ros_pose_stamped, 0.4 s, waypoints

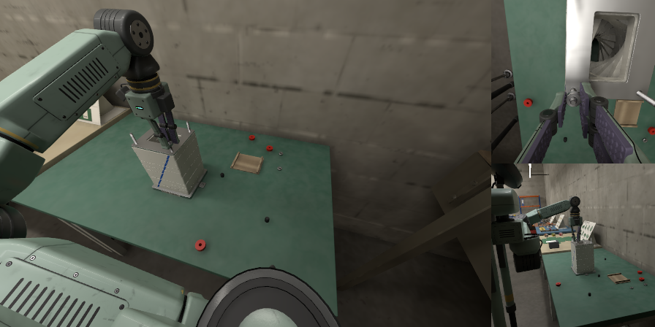R 552 345 262, 0 1 -100, 100 3 0, 17. Base. Camera 234 23 571, 67 20 -71, 28 -96 0
pose: {position: {x: 0.5517, y: 0.3450, z: 0.2618}, orientation: {x: -0.697, y: -0.717, z: -0.003, w: 0.001}}
gripper: {position: 0.0174}
base: {forward: 0.0000, left: 0.0000, turn_left: 0.000}

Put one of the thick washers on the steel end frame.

pose: {position: {x: 0.5517, y: 0.3451, z: 0.2377}, orientation: {x: -0.697, y: -0.717, z: -0.003, w: 0.000}}
gripper: {position: 0.0000}
base: {forward: 0.0000, left: -0.0002, turn_left: 0.000}
